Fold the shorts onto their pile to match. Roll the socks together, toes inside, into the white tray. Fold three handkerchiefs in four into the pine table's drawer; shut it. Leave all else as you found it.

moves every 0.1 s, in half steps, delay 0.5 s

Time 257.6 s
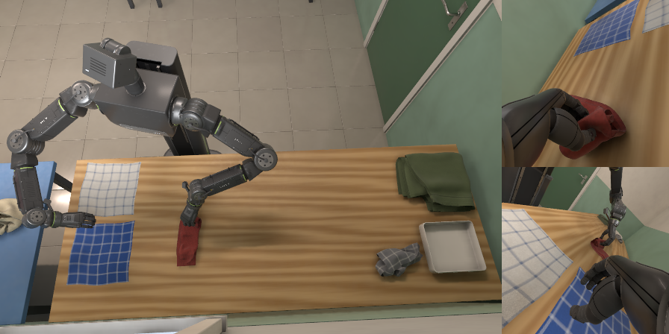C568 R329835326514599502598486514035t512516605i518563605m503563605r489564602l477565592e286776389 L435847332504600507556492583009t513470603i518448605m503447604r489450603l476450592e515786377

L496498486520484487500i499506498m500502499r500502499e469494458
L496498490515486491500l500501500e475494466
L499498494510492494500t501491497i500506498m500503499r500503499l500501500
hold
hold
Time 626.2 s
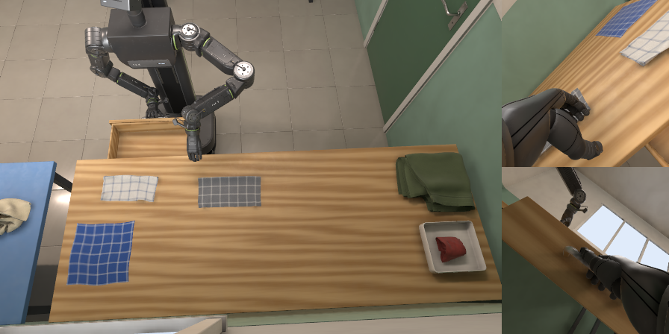C568 R373889475520546414510411455000t555580567i520568588m504569592r489566589l473556576e302848539 L437836404500600500500500600044t513489604i518432605m503433605r490432602l477431592e495787476

R488398500527492509500m500503501
R484400482530490510500
R483414454529486508500m500501500
R484430421526486508500m500499499
R484442395523486507500m500498499
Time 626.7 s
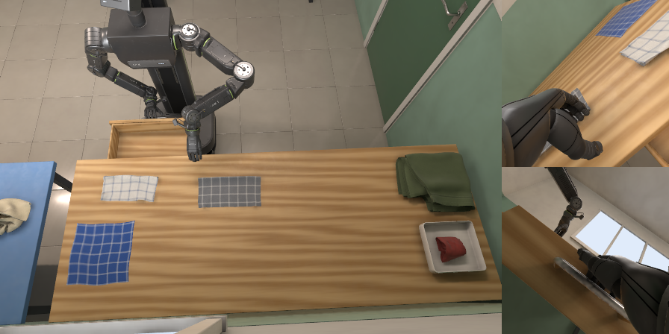C568 R373882474522545413511411457000t556577570i520568588m504570593r489566589l474557577e298845540 L437836404500600500500500600044t513489604i518432605m503433605r490432602l477431592e495786476

R482446384523484507500e475510421
R482446384522480510500e457502376
R481446389523474511500e440480342
R479448390526472515500
R479450393528472515500
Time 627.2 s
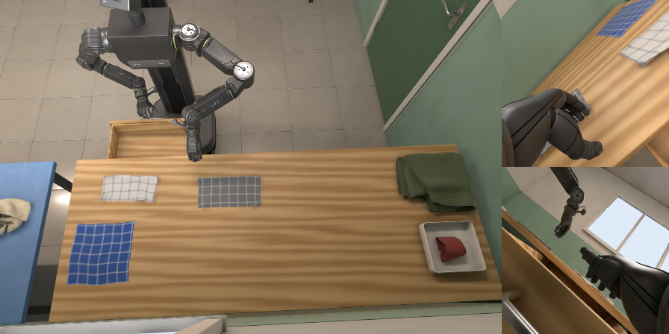C568 R371864468524564427521423440000t554580567i520568588m504572594r489566589l473557576e287838543 L437836404500600500500500600044t513489604i518432605m503433605r490432602l477431592e495786476

R476452397527474516500
R477456409523478514500
R481462423518484510500
R484472444513488506500
R490484469
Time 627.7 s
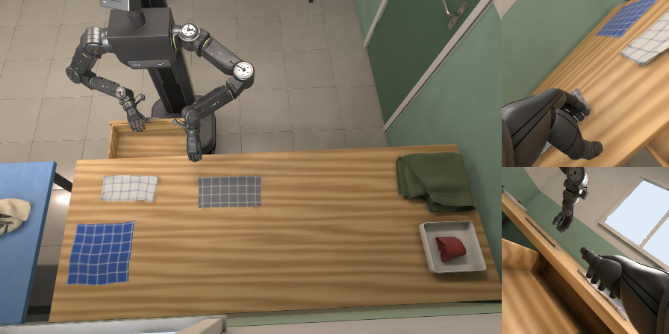C568 R368853444529577443536436432000t554581567i520568588m504571593r489566589l473557576e279836518 L436836404500600500500500600044t513489604i518432605m503433605r490432602l477431592e495786476

hold
hold
hold
hold
Rt502498501i499501502
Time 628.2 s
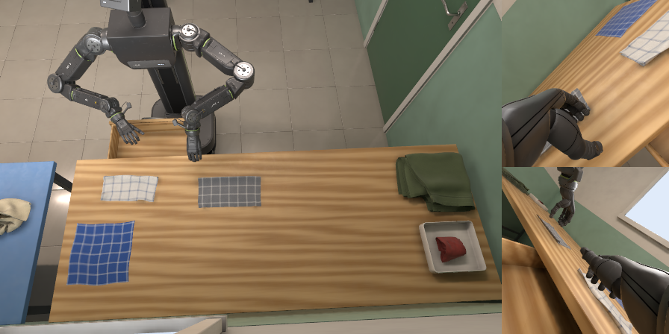C568 R364845426529587461553451430000t554581567i520568588m504570593r489566589l473557576e271822493 L436836404500600500500500600044t513489604i518432605m503433605r490432602l477431592e495786476

Rt509482512i499505510m500503503r500501501l500500501
Rt505456528i499513516m500507507r500507507l501504506
Rt483432536i499517514m499512510r500516512l502515511
Rt454425526i499512507m499516509r501518511l503525509
Rt454447512r501515506l502525503
Rt469470500i499503499l502514499
Rr500504500l501504499
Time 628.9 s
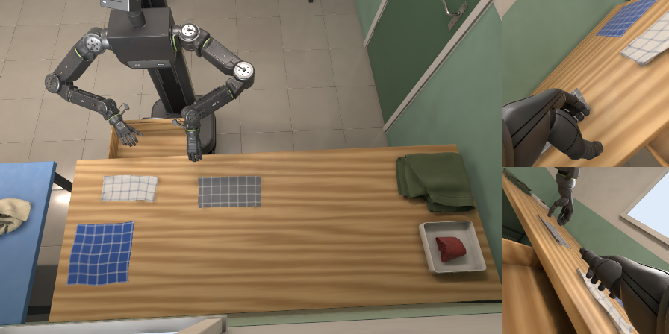C568 R363845424529588462554453430000t557577569i519569591m504571594r489566589l473558577e271820491 L436836404500600500500500600044t513489604i518432605m503433605r490432602l477431592e495786476

Rt495495499r500503500l501502499
Ri500501500l501501500
R500496493502498503500l500501500
R497490476506492506500l500501500
R495486454511486510500
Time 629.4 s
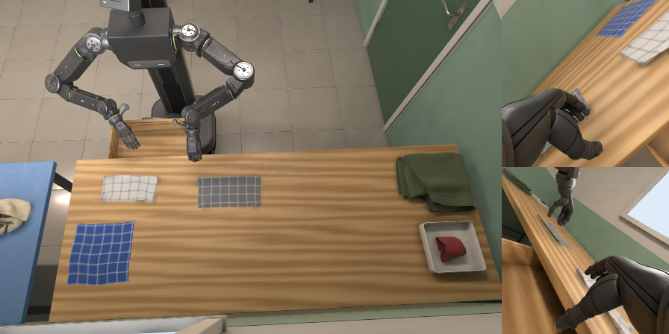C568 R363845424529588462554453430080t518494605i518587605m503589605r490587602l476586586e271820491 L436836404500600500500500600044t513489604i518432605m503433605r490432602l477431592e495786476

R492480437513480513500
R489476425515478517500
R489472417515474517500
R489472413518472517500
R490474408519470519500
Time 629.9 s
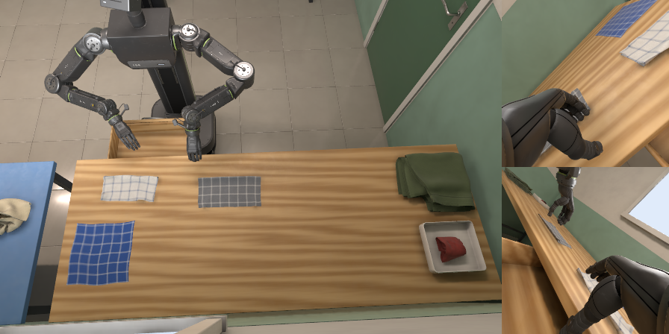C568 R363844422528589465556455431080t513489603i518589604m503590605r490590602l477587586e271817487 L436836404500600500500500600044t513489604i518432605m503433605r490432602l477431592e495786476

R491480405519470519500
R494488403517470520500
R497502396514470519500
R500518385511468517500
R500534385509468518500
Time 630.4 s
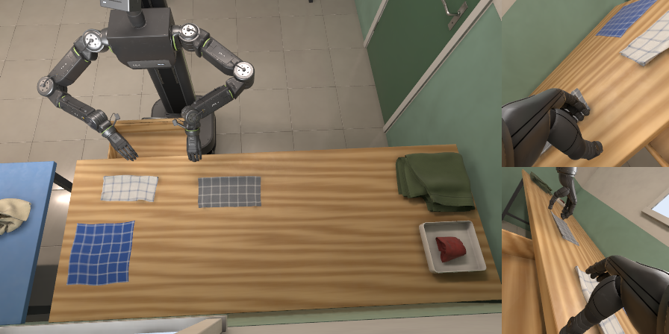C568 R361841407522595478571469437080t513489603i518589604m503590605r490590602l477587586e273807474 L436836404500600500500500600044t513489604i518432605m503433605r490432602l477431592e495786476

R501544396507466519500
R503546425506470517500
R503544456503476512500
R502540480501486509500
R500536493500492507500
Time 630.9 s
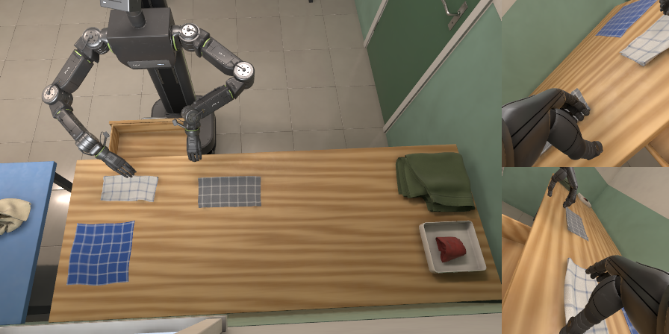C568 R360840386511599494587488452080t513489603i518589604m503590605r490590602l477587586e289801457 L436836404500600500500500600044t513489604i518432605m503433605r490432602l477431592e495786476

R499532498500494504500
R498526501
R499520503
R499516506
R499514506
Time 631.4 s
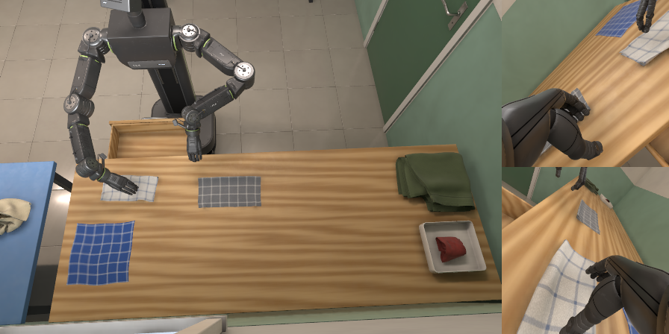C568 R360849370502600500595498470080t513489603i518589604m503590605r490590602l477587586e316799445 L437836404500600500500500600044t513489604i518432605m503433605r490432602l477431592e496786476

R499510506
R499506506
hold
R499502506
hold
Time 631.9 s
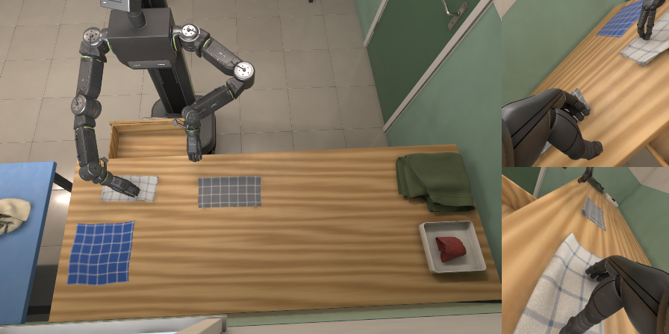C568 R360854369500600501596500473080t513489603i518589604m503590605r490590602l477587586e323799444 L437836404500600500500500600044t513489604i518432605m503433605r490432602l477431592e496786476

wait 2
R499504506500500500500
R498504504499502498500
R498504504499512498500
R499504506500524500500
R497504507500530500500
R498504508500532500500e449512513
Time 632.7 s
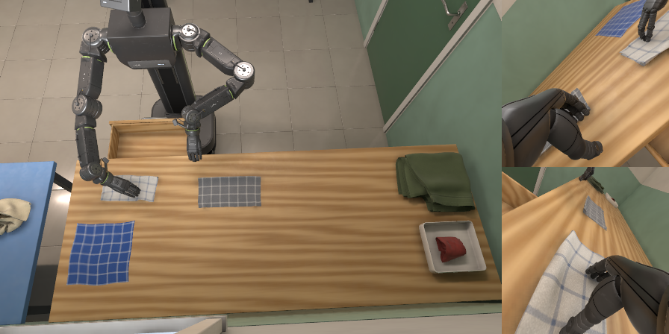C568 R360856369501600500596499473080t513489603i518589604m503590605r490590602l477587586e323800444 L437836404500600500500500600044t513489604i518432605m503433605r490432602l477431592e495786476

R497502507500528500500
R500502507500524500500m499498501
R498502508502520499500
R498502508502520499500m499497501
R498504508502518499500t502501501
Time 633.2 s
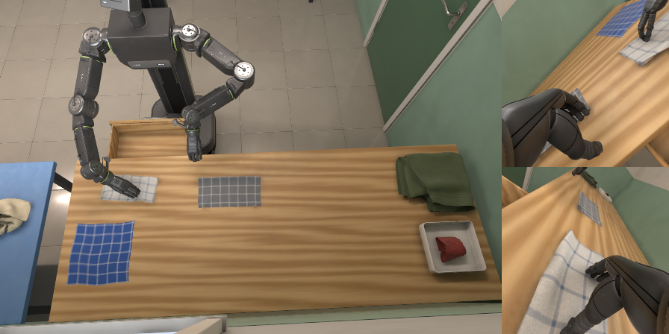C568 R360856369501600499593498463080t512489603i518589604m504591605r490590602l477587586e317802446 L437836404500600500500500600044t513489604i518432605m503433605r490432602l477431592e495786476

R498504508500518500500
R498504508500520500500m500496500
R498504508500522500500
R498504508500522500500
R498502508502522499500t502502501
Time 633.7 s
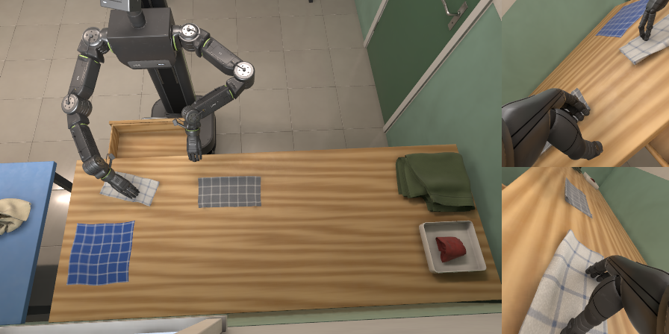C568 R360856370501600499585498448080t512489603i518589604m504591605r490590602l477587586e309803448 L437836404500600500500500600044t513489604i518432605m503433605r490432602l477431592e495786476

R497502511502524499500m499498501
R497502511502526499500
R497504511500526500500t503502501
R497504511500526500500e488494503
R497504511500524500500m500498501
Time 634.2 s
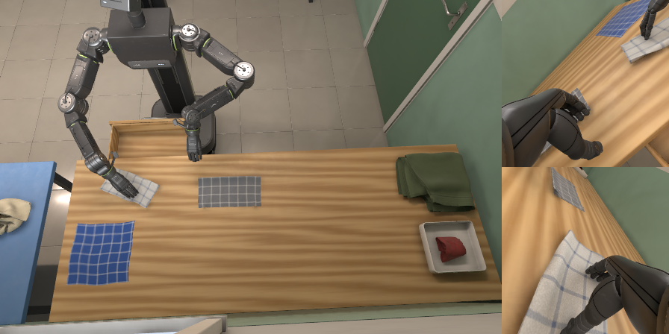C568 R360856371501600498576498435080t512489603i518589604m504589605r490590602l477587586e304803450 L437836404500600500500500600044t513489604i518432605m503433605r490432602l477431592e495786476

R497504511500524500500
R498504508500520500500t502501500
R498504508500516500500
hold
hold
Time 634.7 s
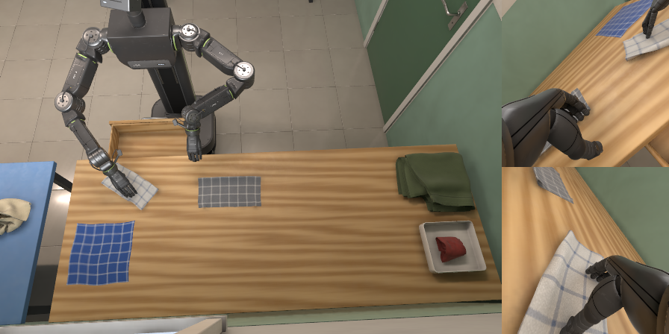C568 R360856372501600498565498424080t513490603i518589604m503589605r490590602l477587586e301803451 L437836404500600500500500600044t513489604i518432605m503433605r490432602l477431592e495786476

hold
Rm500498500
hold
hold
Rt501502500
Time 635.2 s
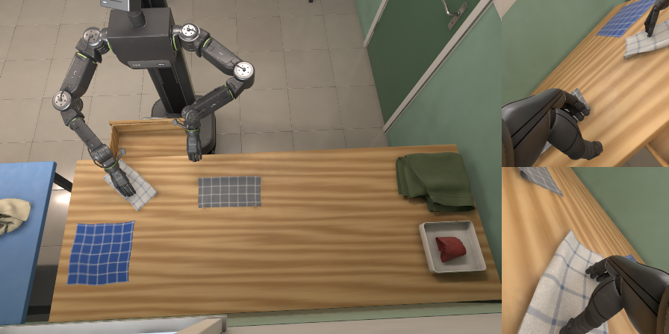C568 R360856374501600498554498416080t513490603i518589604m503590606r490590602l477587586e299802452 L437836404500600500500500600044t513489604i518432605m503433605r490432602l477431592e495786476

hold
Rt501502501
Rt501502501
Rt501503501
hold
Rt501504500
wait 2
Rt500502500
hold
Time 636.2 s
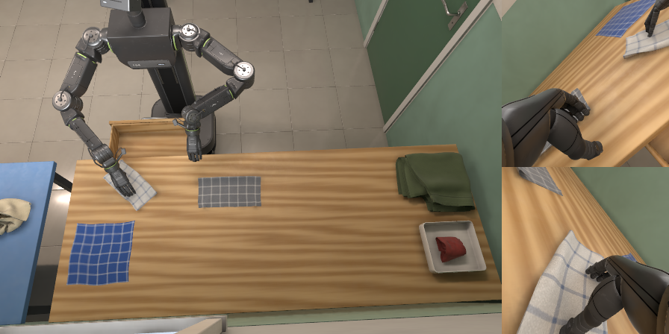C568 R360856374501600498553498416080t513491603i518589604m503589605r490590602l477587586e299802452 L437836404500600500500500600044t513489604i518432605m503433605r490432602l477431592e495786476

Rt499500500
hold
Rt499501500
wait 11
Rt499501500m500499501
hold
hold
hold
hold
hold
hold
hold
Rm500499500
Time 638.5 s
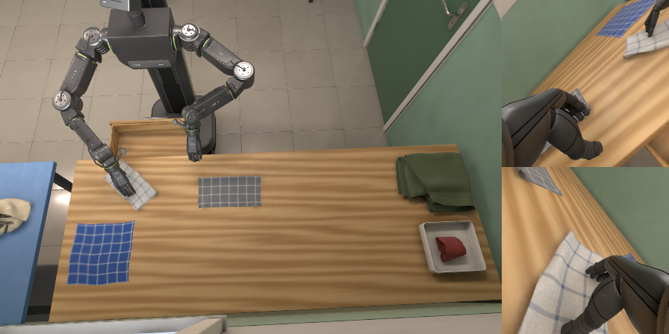C568 R360856374501600498553498415080t513493603i518589604m503590605r490590602l477587586e299802452 L437836404500600500500500600044t513489604i518432605m503433605r490432602l477431592e495786476

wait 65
R498504504502506499500
R497504507502510499500
R496504509501516502500
R496504512501520502500
R496502512500522500500t501500500
R496502512500524500500
R497502514500526500500t502500500m500497501
R497502514500526500500
R498502515502526499500
R496502517502526499500t502500500
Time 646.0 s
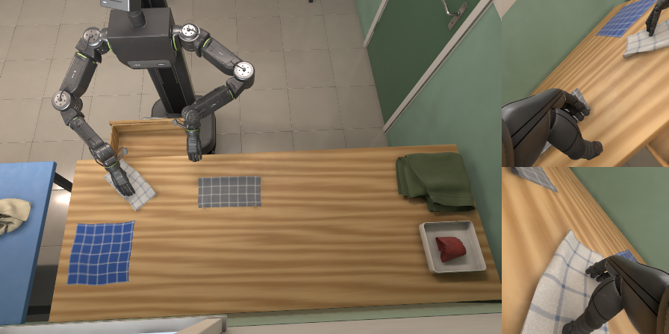C568 R359856375501600498547498412080t512494603i518589604m504591605r490590602l477587586e299802452 L437836404500600500500500600044t513489604i518432605m503433605r490432602l477431592e495786476

R496504517500526500500
R495504515501526502500m499497500e503504501
R496502517501526502500e503500498
R496502517502526499500t501499500
R495502519500528500500m499497501
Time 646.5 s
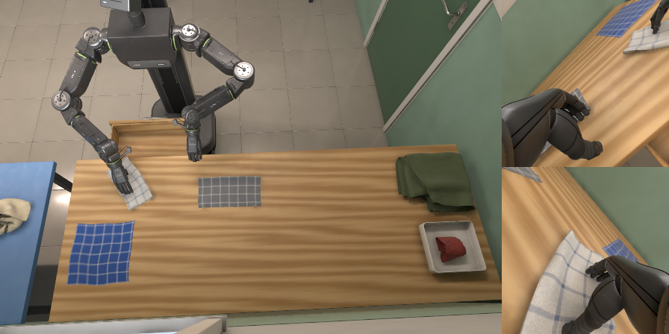C568 R359856377501600498531498405080t513494603i518589604m504590605r490590602l477587586e298803453 L437836404500600500500500600044t513489604i518432605m503433605r490432602l477431592e495786476

R495502519500528500500
R495502522500528500500
R496502524502528499500
R495504522502528499500
R496504521501526502500m500498500
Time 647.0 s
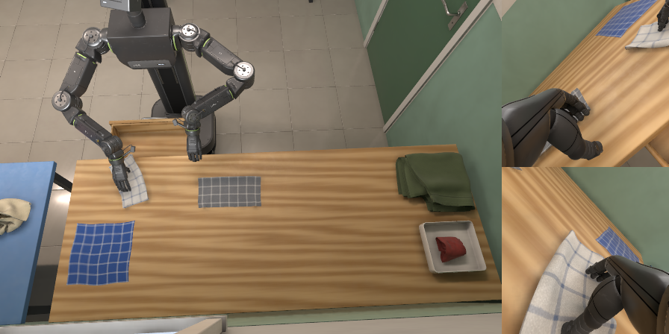C568 R358856380500600498511498401080t514494603i518589604m503589605r490590602l477587586e297804453 L437836404500600500500500600044t513489604i518432605m503433605r490432602l477431592e495786476

R495502519501524502500e510502496
R497502518501522502500e507492493
R498502515502518499500m500499501e505488492
R498502513502514499500e505488492
hold
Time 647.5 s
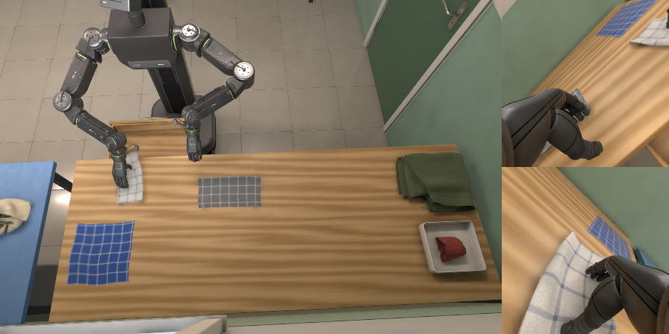C568 R357856383500600498493498400080t514493603i518589604m503589605r490590602l477587586e298806454 L437836404500600500500500600044t513489604i518432605m503433605r490432602l477431592e495786476

R497502507
hold
hold
Rt499500500
Rm500496500
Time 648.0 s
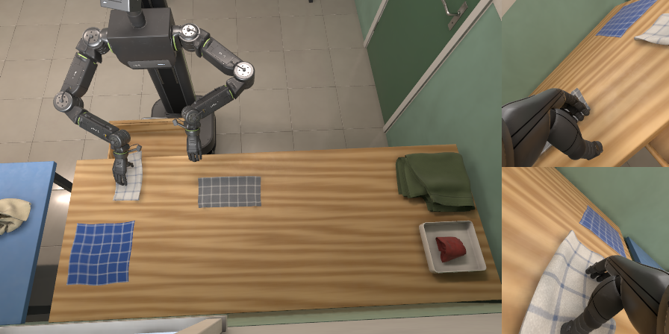C568 R357856386500600498478498402080t514493603i518589604m503590605r490590602l477587586e299805453 L437836404500600500500500600044t513489604i518432605m503433605r490432602l477431592e495787476

hold
hold
hold
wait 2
Rm499498501
hold
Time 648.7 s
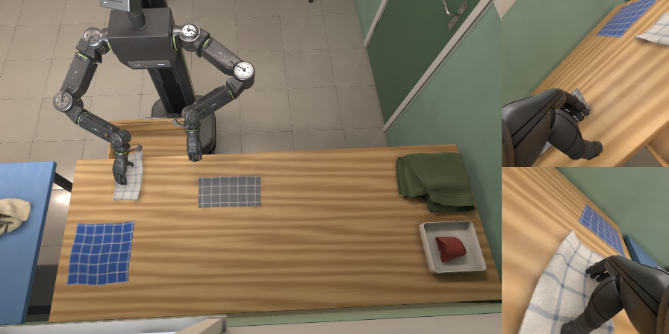C568 R357856387499600498477498403080t514493603i518589604m504589605r490590602l477587586e299804453 L437836404500600500500500600044t513489604i518432605m503433605r490432602l477431592e495786476

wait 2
Rt499498501
Rt499497501
Rt499498500
Rm500498501
Rt500501500
hold
Rt500502501
Rt501503501
hold
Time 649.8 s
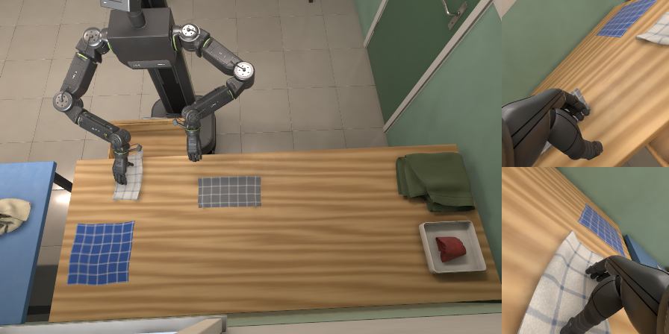C568 R357856387499600498477498403080t513490603i518589604m503589605r490590602l477587586e299804452 L437836404500600500500500600044t513489604i518432605m503433605r490432602l477431592e495786476

hold
Rm500498500
Rt500503500
Rt500502500m500499500
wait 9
Rt501501500
hold
hold
hold
hold
Rm501499501
hold
hold
Rt500501500m500499500
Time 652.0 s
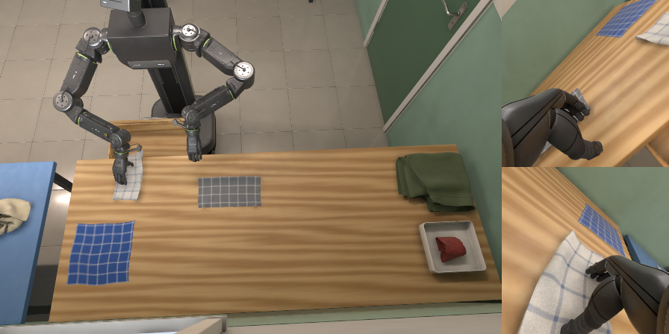C568 R357856387499600498477498403080t513492603i518589604m504590605r490590602l477587586e299804452 L437836404500600500500500600044t513489604i518432605m503433605r490432602l477431592e495786476

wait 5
Rt500501501
hold
Rt500501500
hold
hold
hold
Rt500501501
hold
hold
Rt500501500
hold
hold
hold
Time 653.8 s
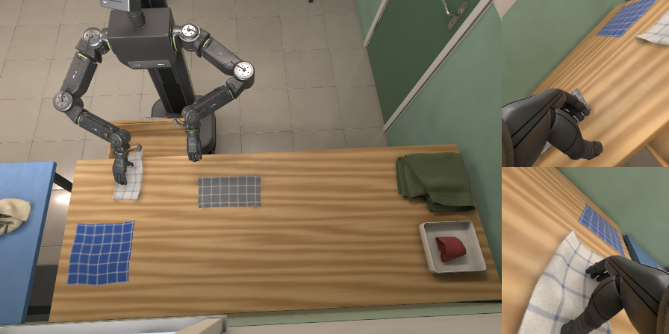C568 R357856387499600498477498403080t513493603i518589604m504590605r490590602l477587586e299804452 L437836404500600500500500600044t513489604i518432605m503433605r490432602l477431592e495786476

Rt499501500m499500501
hold
hold
hold
Rm500499500
hold
hold
Rt500501500
hold
Rt501501500
hold
hold
Rt501501501
Rm500499500
hold
Rt501500500
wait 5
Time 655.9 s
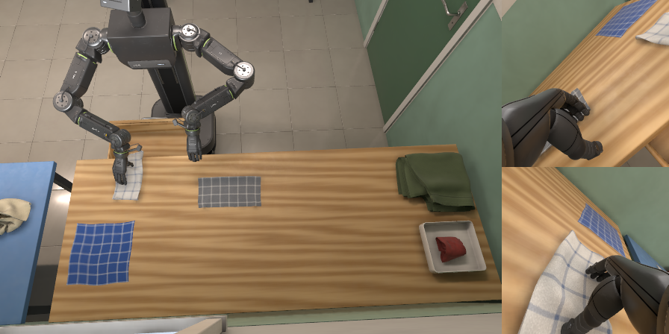C568 R357856387499600498477498403080t513494603i518589604m503589605r490590602l477587586e299804452 L437836404500600500500500600044t513489604i518432605m503433605r490432602l477431592e495786476

Rm501500501
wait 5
Rm500499500
hold
Rt500500499
Rt499500500m499500500
Rt500501500
Rt500500501
Rt500499501
hold
Rt500499500
hold
hold
hold
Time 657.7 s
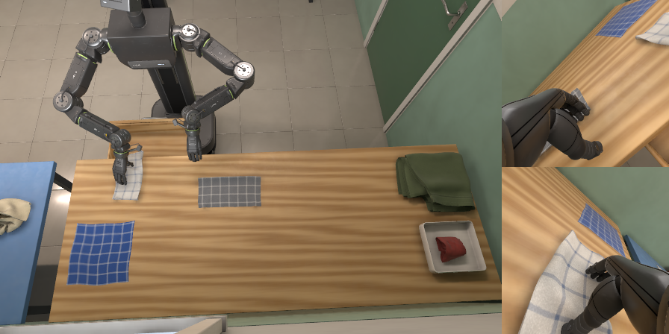C568 R357856387499600498477498403080t513493603i518589604m503590605r490590602l477587586e299804452 L437836404500600500500500600044t513489604i518432605m503433605r490432602l477431592e495786476

hold
Rt501501500
hold
Rm501500500
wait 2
R499494503498498501500e499492498
R499486503m500499500e495480496
R499478503498496501500e492474495
R500470507496490500500t499499501i500498501m500498500r500498500l500499500e486468497
R498466515491478501500t499498500e472462503
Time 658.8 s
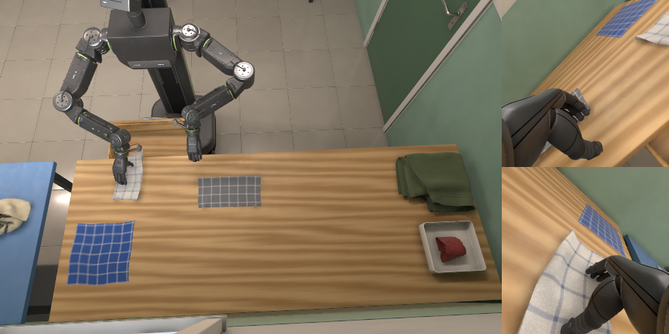C568 R357856387499600498477498403080t513493603i518589604m504590605r490590602l477587586e299804452 L437836404500600500500500600044t513489604i518432605m503433605r490432602l477431592e495786476

R496462524487468501500t499500501i500496501m500496500r500496500l500498501e456460513
R494462536486464499500e445466522
R494462548486464499500t500504501i500496500m500496500r500496500l499500500e442472528
R494468558486464499500t500507501i500499500m500499500e442484536
R493476561484468501500t500502500m500498500r500499500l499499500e446492538
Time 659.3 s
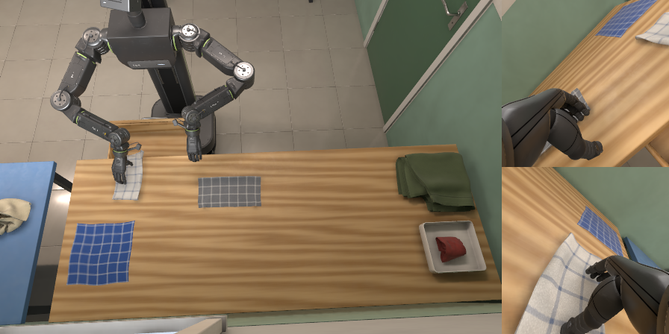C568 R357852387499600497481496402080t513493604i518588605m504589605r490589602l477586587e296799452 L437836404500600500500500600044t513489604i518432605m503433605r490432602l477431592e495786476

R494488563480474498500t500501500i500499500r500497500
R493498565476480496500t500505501i500495501m500497500r500496500l500499500
R494506570472482493500t500503500i500496500m500496500
R494510574472484493500t500503500i500499500m500499500r500496500l499500500
R495514576472486493500t500497499m500499500r500499500l499501500
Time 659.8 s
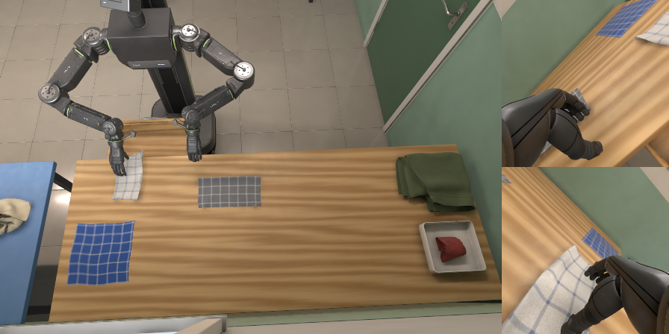C568 R356845394500599486503486401076t513495605i517583605m504584605r490585602l477582589e287793456 L436836404500600500500500600044t513489604i518432605m503433605r490432602l477431592e496786476

R497514575475486494500t500502499i500496499m500495500r500496500l499500500
R497514572477488493500t500501500i500499500m500498500e469520545
R498512565481490495500t499500500r500499500l500499500
R496512554483492496500t500504500i500497500m499496500r500497500l500499501
R496508540486494497500t500505500m500498500
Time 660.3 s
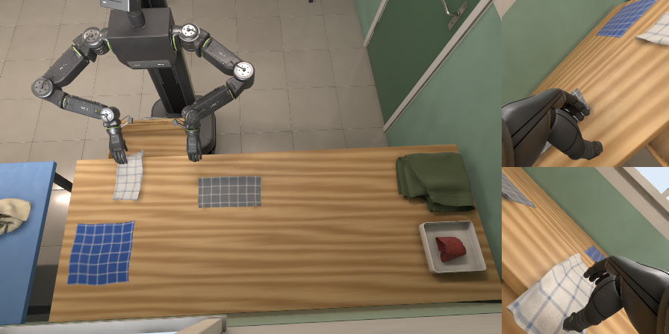C568 R355845409507594468519467408068t513500605i517580606m504581605r490580602l477577591e274798468 L436836404500600500500500600044t513489604i518432605m503433605r490432602l477431592e495786476

R499504524492496498500t500500499i501500500m500499500r500499500
R500502512t500499500i501500500m500499500r500499500
Rt500506500i500496500m500497500
Rt500502500i500499500m500499500
Rt500503500i499499500m500499500
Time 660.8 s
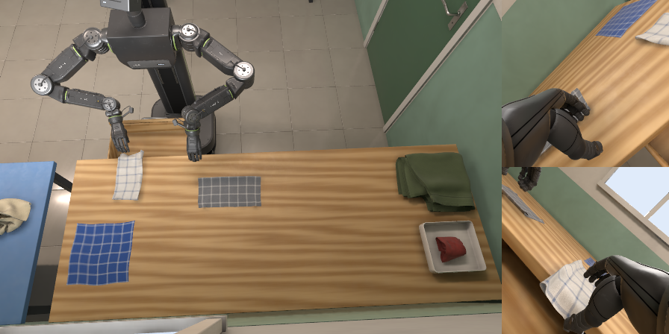C568 R354847421513589455525453415065t513500605i517579605m504578605r490577602l476577591e270801475 L436836404500600500500500600044t513489604i518432605m503433605r490432602l477431592e495786476

Rt500497500i500501500m500501500r500501500
R501506497497504499500t500498500
R505518492492508498500t500497500i500501500l500501500
R508530486486512497500
R511538479483516496500i500502500m500501500r500501500l500501499
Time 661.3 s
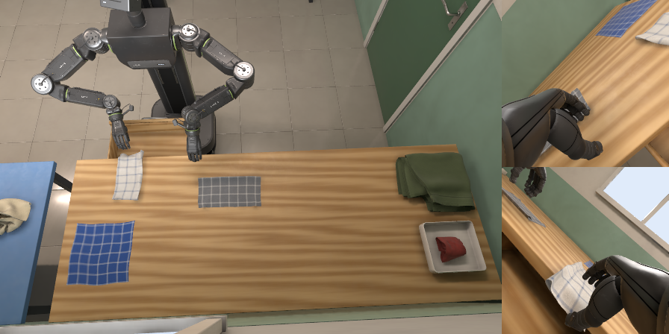C568 R354848424515587452526450417055t513506605i518574605m504574605r490575602l476576591e269802477 L436836404500600500500500600044t513489604i518432605m503433605r490432602l477431592e495786476

R510540478482518497500i500501500
R509540476481520495500
R506534475482518497500l500502499e537554499
R503530475485516498500e530554507
R500524474487512498500e525544510
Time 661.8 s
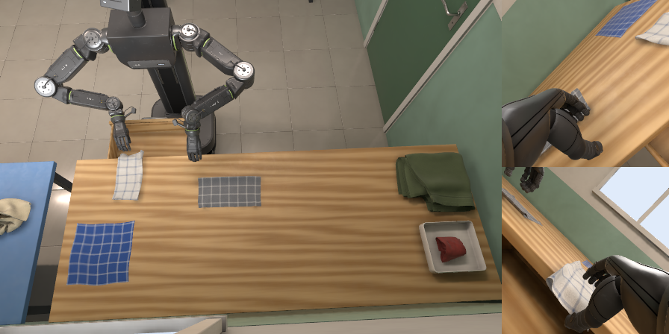C568 R355851422513584448521446418060t513503604i518575605m504575605r490576602l476577591e271805477 L436836404500600500500500600044t513489604i518432605m503433605r490432602l477431592e495786476

R499516472490510499500e520534506
R500506469e516518499
R500498469
R500492474
R500488481t500502500i500499500m500498500r500498500l500501500
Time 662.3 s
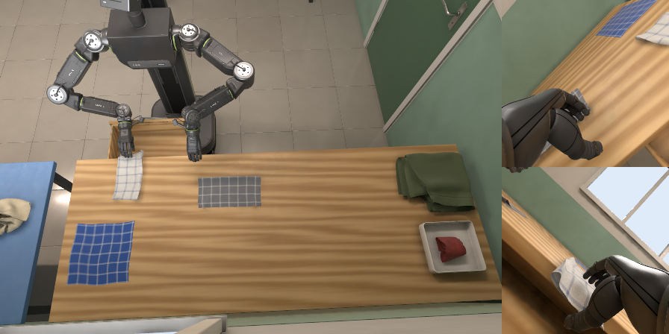C568 R356859416508577436510436424061t513503604i518576605m504576605r490576602l477575592e278816475 L436836404500600500500500600044t513489604i518432605m503433605r490432602l477431592e495786476

R501484490t500504500m500499500
R501480497t500501500m500499500l499500500
R499476503t500501500r500496500l500498500
R500474504t500506500i500497500m500498500r500495500l500496500
R500476504t500504500i500496500m500496500r500496500
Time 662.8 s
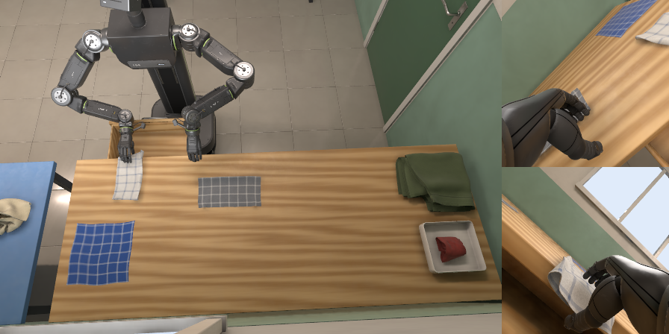C568 R356860409506575434507433426061t513503604i518576605m504576605r490576602l477575592e281820475 L436836404500600500500500600044t513489604i518432605m503433605r490432602l477431592e495786476

R499480503i500495500m500495500l500499500
R499486503t500503500i500498500m500499500r499497500l500498500
Rt499500500m500499500r499500500l500501500
Ri500499500m500499500
Rt500499500
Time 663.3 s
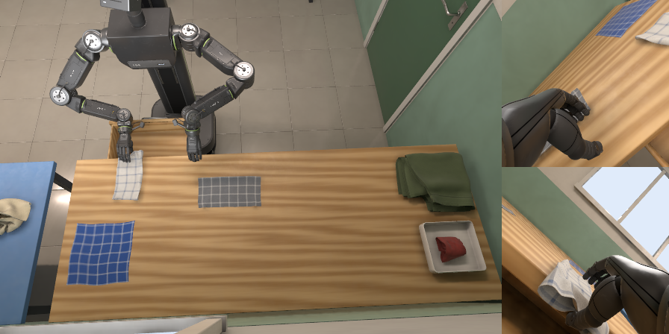C568 R356855409506575434507433426054t513507605i518574605m504574605r490571602l477572592e281819475 L436836404500600500500500600044t513489604i518432605m503433605r490432602l477431592e495786476

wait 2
R499500503t500501500r500497500l500496500
Rt500506500i500497500m500499500r500495500l500494500
R499502506t500502500i500498500m500498500r500498500l500498500
R499502506t500505500i500495500m500495500r500496500l500496500
R500502507i500495500m500495500e499510510
R500502507t500504500i500495500m500495500r500495500l500495500e498514513
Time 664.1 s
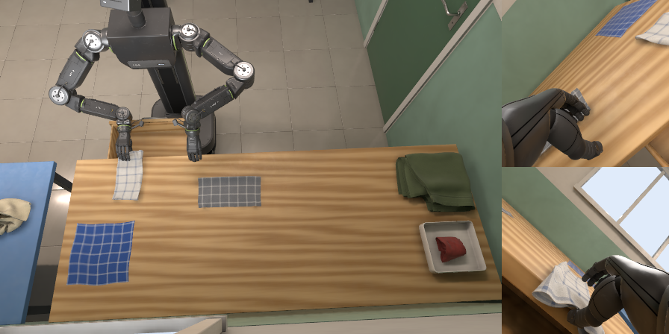C568 R356853409506575434507433426049t513509605i518570605m504570605r489570602l477572592e280818475 L436836404500600500500500600044t513489604i518432605m503433605r490432602l477431592e495786476

R500502507t500504500i500495500m500495500e500512512
R500502507i500498500m500499500r500495500l500496500
R500502507t500509498i500495499m500498499r500495500l500496500
R500504507t500503500i500496500m500496500l500496500
R500502507t500504500i500495500r500497500l500497500
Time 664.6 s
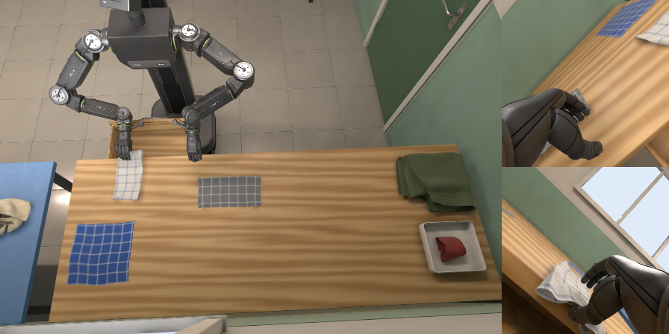C568 R356854410506575434507433426038t513514605i517565605m504565605r489564602l477565592e280819475 L436836404500600500500500600044t513489604i518432605m503433605r490432602l477431592e495786476

R497502507t500502501m500496501r500496500l500496500e499510510
R497502507t500503500i500496500m500495500
R498504508t500504500i500495500m500495500r500496500l500496500
Rt500504500m500495500l500497500
R500504507t500504499i500499499m500499499r500496500l500495500
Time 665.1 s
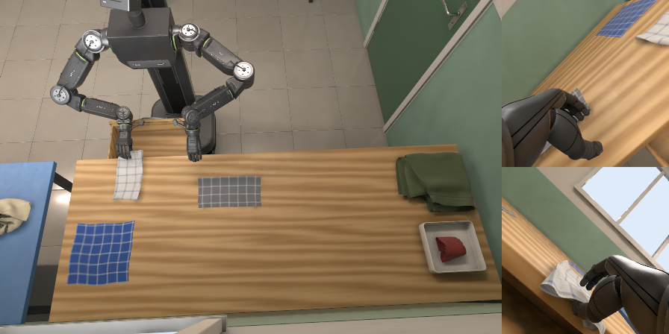C568 R356855411506575434507433426025t513521604i517558605m504560605r489558602l477559592e280821477 L436836404500600500500500600044t513489604i518432605m503433605r490432602l477431592e495786476

Rt500509498i500496499m500498499r500495500l500495500
R500504507t501514496i500493498m500496499
R500502507t501513496l500497500
R500502507r500498500e501508509
R499502506t500505498i500496499m500498499r500498500l500498500
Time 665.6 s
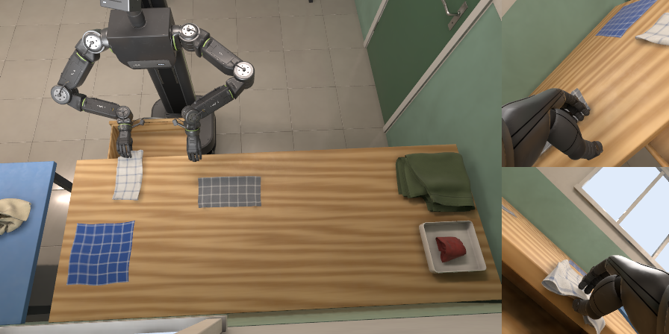C568 R356855412506575434507433426015t513525604i517553605m504554605r489553602l477555592e280822479 L436836404500600500500500600044t513489604i518432605m503433605r490432602l477431592e495786476

Rr500498500
Rm500498500l500498500
R499500503t501505498i500495498r500499500
Rr500499500
Rt501506498
